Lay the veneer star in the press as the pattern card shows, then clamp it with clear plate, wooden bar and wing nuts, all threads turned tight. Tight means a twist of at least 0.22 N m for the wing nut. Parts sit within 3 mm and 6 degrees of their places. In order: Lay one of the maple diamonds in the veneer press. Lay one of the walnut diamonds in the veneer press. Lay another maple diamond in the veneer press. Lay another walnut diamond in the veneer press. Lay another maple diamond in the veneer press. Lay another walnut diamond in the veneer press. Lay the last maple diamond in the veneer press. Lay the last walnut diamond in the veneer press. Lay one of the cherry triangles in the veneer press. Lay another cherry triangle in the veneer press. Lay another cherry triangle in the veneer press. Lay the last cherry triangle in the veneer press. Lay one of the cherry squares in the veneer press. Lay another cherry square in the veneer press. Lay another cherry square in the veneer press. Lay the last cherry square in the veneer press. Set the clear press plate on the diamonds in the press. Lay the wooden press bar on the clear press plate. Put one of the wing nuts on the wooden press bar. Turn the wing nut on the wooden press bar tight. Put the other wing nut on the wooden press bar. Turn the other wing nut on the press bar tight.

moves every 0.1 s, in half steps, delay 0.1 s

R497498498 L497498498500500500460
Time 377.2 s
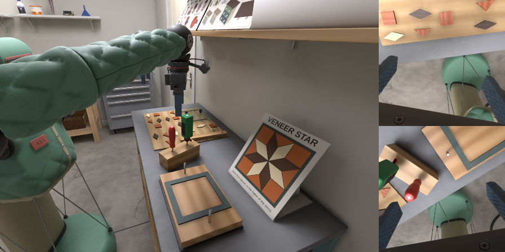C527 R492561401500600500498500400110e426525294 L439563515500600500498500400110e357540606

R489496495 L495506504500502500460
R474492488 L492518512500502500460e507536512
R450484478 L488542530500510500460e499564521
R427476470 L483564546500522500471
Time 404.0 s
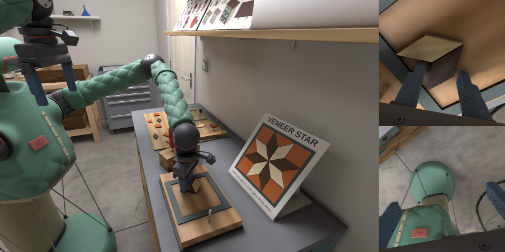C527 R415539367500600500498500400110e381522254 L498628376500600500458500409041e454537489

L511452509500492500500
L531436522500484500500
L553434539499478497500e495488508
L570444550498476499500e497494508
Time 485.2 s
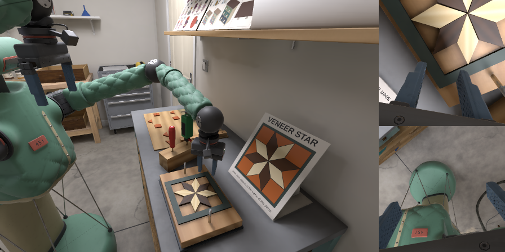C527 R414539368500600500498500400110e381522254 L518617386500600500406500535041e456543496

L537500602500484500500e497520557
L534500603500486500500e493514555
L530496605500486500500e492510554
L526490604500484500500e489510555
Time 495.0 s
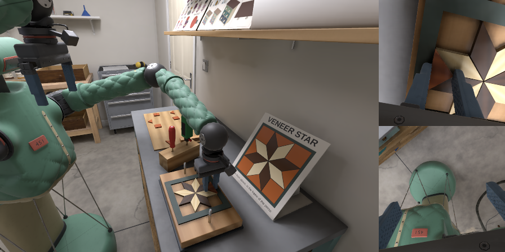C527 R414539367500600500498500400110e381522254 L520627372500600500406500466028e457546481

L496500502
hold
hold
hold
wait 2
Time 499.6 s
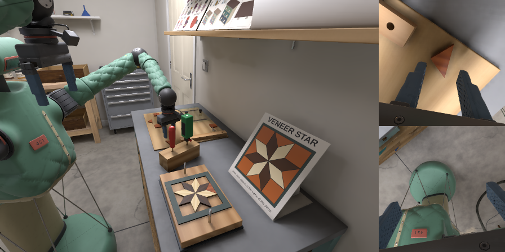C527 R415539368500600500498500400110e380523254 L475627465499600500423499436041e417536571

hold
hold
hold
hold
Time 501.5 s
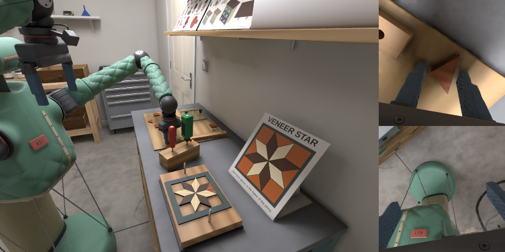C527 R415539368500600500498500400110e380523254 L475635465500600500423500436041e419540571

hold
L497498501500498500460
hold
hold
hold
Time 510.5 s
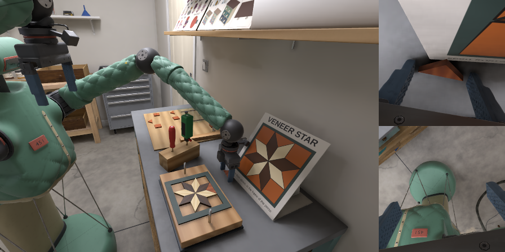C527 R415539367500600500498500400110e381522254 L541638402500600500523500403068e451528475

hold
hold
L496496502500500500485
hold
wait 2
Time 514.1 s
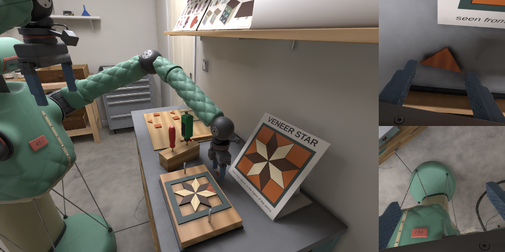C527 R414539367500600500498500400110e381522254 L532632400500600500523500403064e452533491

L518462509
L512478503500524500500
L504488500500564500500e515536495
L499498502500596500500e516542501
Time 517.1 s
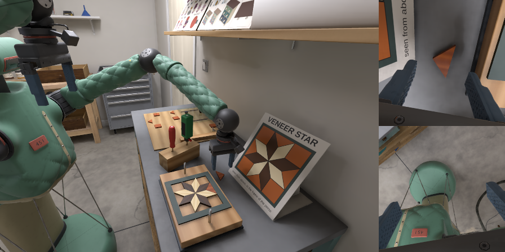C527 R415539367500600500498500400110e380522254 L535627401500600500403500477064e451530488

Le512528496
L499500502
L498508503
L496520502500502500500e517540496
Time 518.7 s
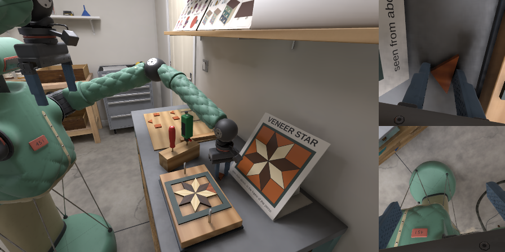C527 R415539368500600500498500400110e380522254 L535637401500600500402500478029e456542493

L496494502
L497478501
L492458495
L472442477500496500500e494478480
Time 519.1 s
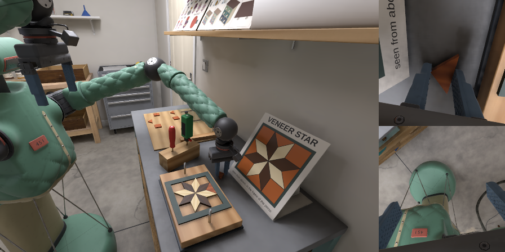C527 R415539367500600500498500400110e380522254 L535634401500600500402500478028e455541493

L447438457500494500500e491466470
L427448439500494500500e490468463
L418462431500494500500e493476460
L418476428500494500500e494482454
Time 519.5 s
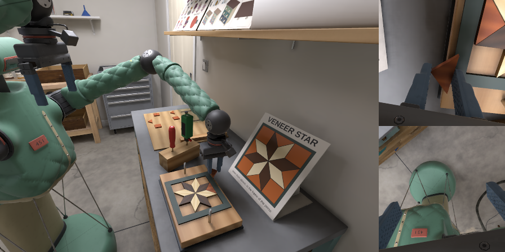C527 R414539367500600500497500400110e380522254 L524624391501600500403501475028e452532490

L417480425499494502500e495484449
L414484426499492502500e494486446
L413486428500492500500e494486446
L415496429500494500500e495490442
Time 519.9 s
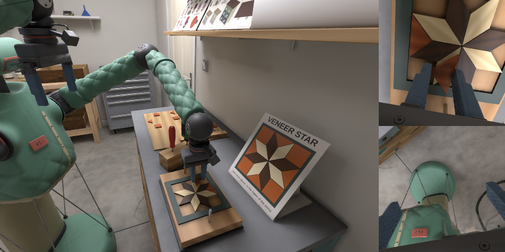C527 R415539367500600500498500400110e381522254 L507621375500600500405500469028e449525483

L423504434500494500500
L446516454
L470520476499498502500
L488514492
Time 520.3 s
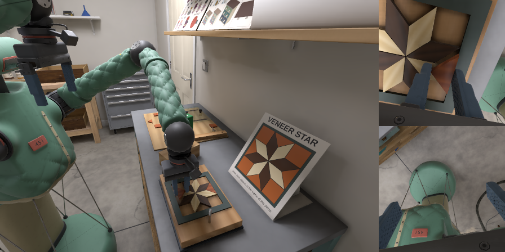C527 R414539367500600500498500400110e381522254 L493623363501600501406501466028e447521473

hold
hold
L496496502
hold
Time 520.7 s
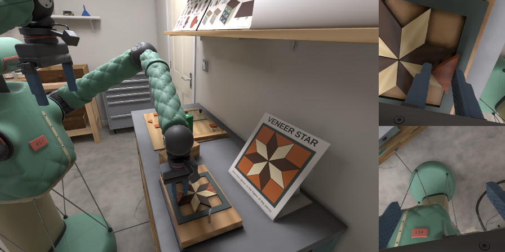C527 R415539368500600500498500400110e381522254 L493624363500600500406500466028e448523472

hold
L499500502
L499506502
L499510502
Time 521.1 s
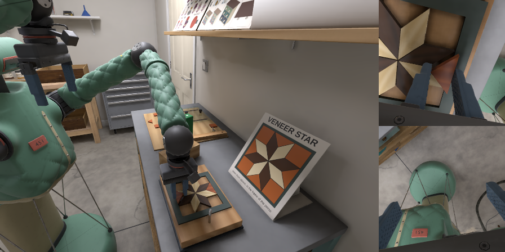C527 R415539367500600500497500400110e381522254 L493624362500600500406500466028e448523472

L499508502
L499504502
L501500503
Le503510488
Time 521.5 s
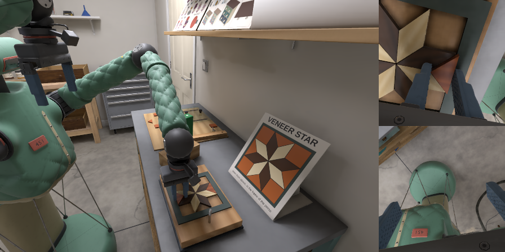C527 R415539367500600500498500400110e381522254 L493627362500600500406500466028e448524472

L501498506
L501500503
L501502503
hold
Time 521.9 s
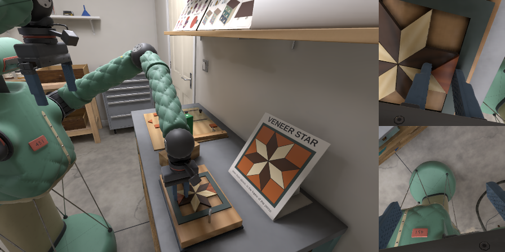C527 R414539367500600500498500400110e381522254 L493627363500600500406500466028e448524472

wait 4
L496496502
hold
L497496501
hold
hold
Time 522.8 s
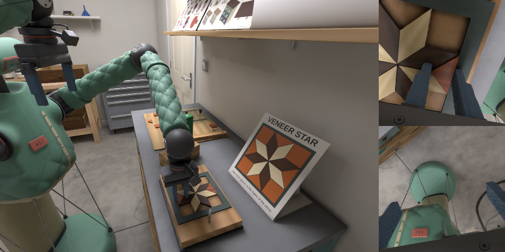C527 R415539367500600500498500400110e381522254 L493627363500600500406500466028e448524472

L498498503500500500513
hold
hold
L497496501
hold
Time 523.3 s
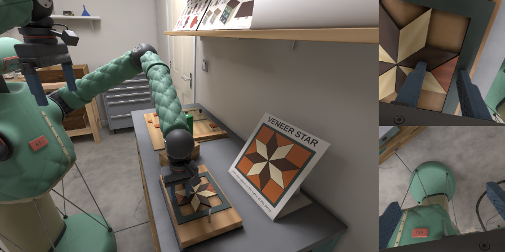C527 R415539367500600500498500400110e381522254 L493627363500600500406500466041e448524472

L497486501
L498470503
L484452518e491482513
L462442540e485466535
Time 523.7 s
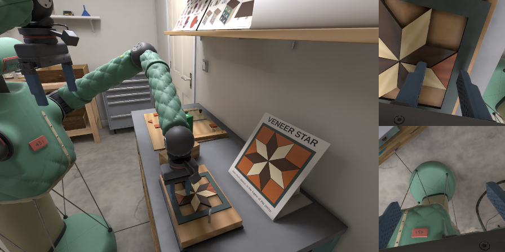C527 R415539367500600500498500400110e381522254 L493624363500600500406500466041e448523472

L442444560e478456557
L429462573e477462569
L425480580500500500500e478470571
L422490585e477474576
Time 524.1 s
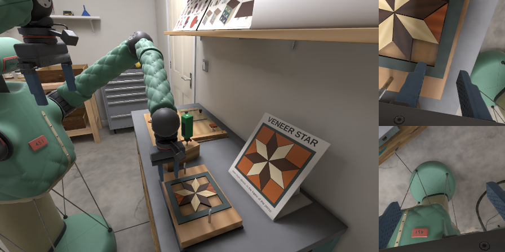C527 R414539368500600500498500400110e381522254 L481615376500600500406500466041e442512484

L422494585e477476573
L423494586e475480572
L425494587500502500500e473482575
L427496591e471488579
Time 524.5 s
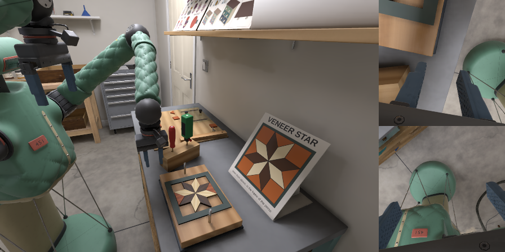C527 R415539367500600500498500400110e381522254 L465614393501600500406501466041e435505501

L433494593502502501500e470492580
L437496598501502503500e467496585
L448498600501504503500e467500588
L458502606e466508594
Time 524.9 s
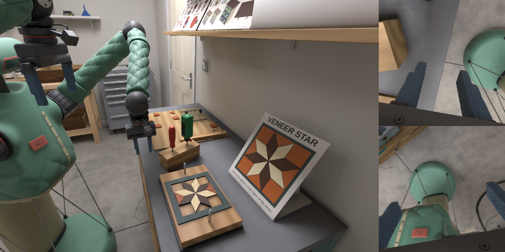C527 R414539368500600500498500400110e381523254 L452613412500600499405500468041e426501520

L473506609e466518597
L486506610500502500500e465526599
L493506612e460530600
L490508615502502501500e454534601
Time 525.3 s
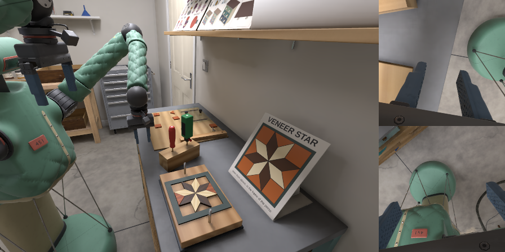C527 R415539368500600500498500400110e381523254 L447615438500600499405500470041e414504547

L487506613502504501500e449538598
L485506612e444540599
L484506613501502498500e437544598
L484506613501502498500e431548596
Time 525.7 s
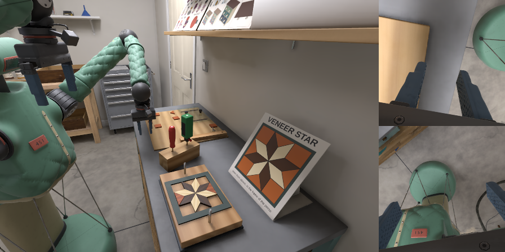C527 R414539368500600500498500400110e380523254 L445617458500600499404500472041e405510564

L484506613e427556596
L484506611502502501500e426562590
L484506611e422568585
L482506614502502501500e414576585
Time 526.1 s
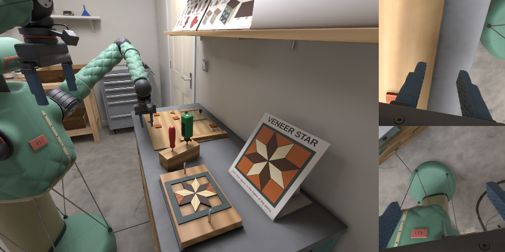C527 R415539368500600500498500400110e380523254 L441619484500600499404500473041e383525590

L483506612e410584580
L483504612e409596575
L483506608503500499500e413604565
L483508608e412616560
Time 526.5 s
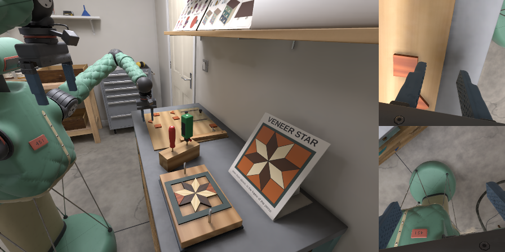C527 R414539368500600500498500400110e380523254 L438620505500600499403500474041e367540603

L483514601e422626547
L485520597e427642539
L487526580e444620524
L491530551e466574512
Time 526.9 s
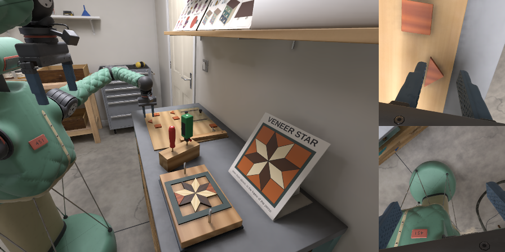C527 R414539368500600500497500400110e381523254 L435624526500600499403500474041e348570615

L495522526e487532506
L499510509
hold
hold
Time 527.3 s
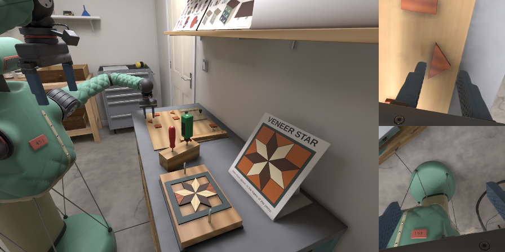C527 R415539368500600500497500400110e380523253 L434629531500600500403500474041e342582616

hold
hold
hold
L499496494
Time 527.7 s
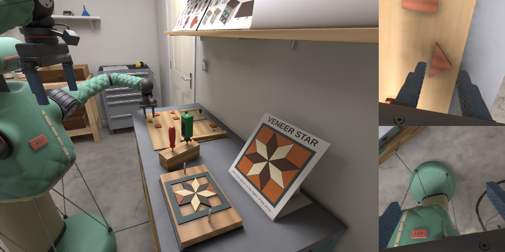C527 R415539368500600500498500400110e381523254 L434629531500600500403500474041e342582616

hold
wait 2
L498496499
hold
L498502499
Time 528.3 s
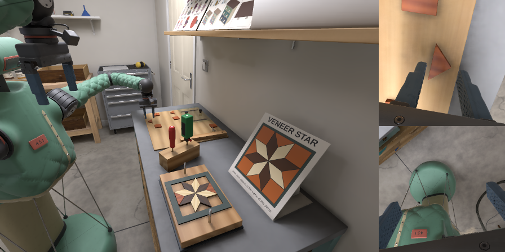C527 R415539368500600500498500400110e381523254 L435629531500600500403500474041e342581616

L498510499
L498518499
L498522499
L497522498
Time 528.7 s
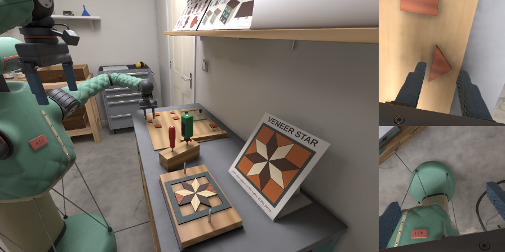C527 R415539368500600500498500400110e381523254 L435631531500600500403500474041e342581616

L497514498
L498506499
hold
hold
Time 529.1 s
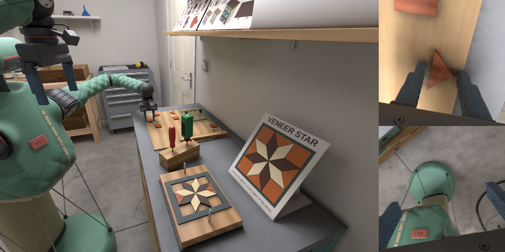C527 R415539368500600500498500400110e381523254 L435635531500600500403500474041e342582616

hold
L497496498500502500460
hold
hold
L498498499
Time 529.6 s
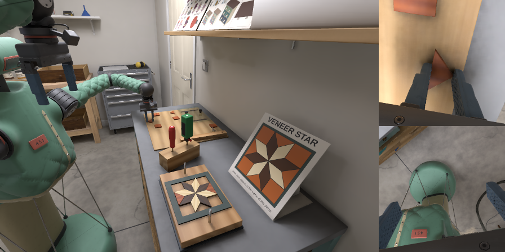C527 R415539368500600500498500400110e381523254 L435635531500600500403500475028e342582616

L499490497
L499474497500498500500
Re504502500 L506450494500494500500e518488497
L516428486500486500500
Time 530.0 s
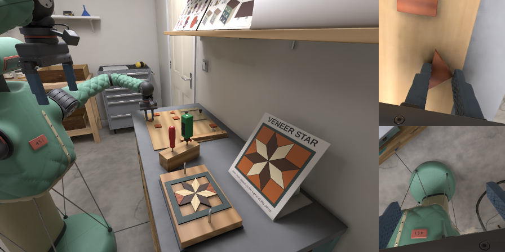C527 R415539368500600500498500400110e381523254 L435632531500600500403500474028e342582616

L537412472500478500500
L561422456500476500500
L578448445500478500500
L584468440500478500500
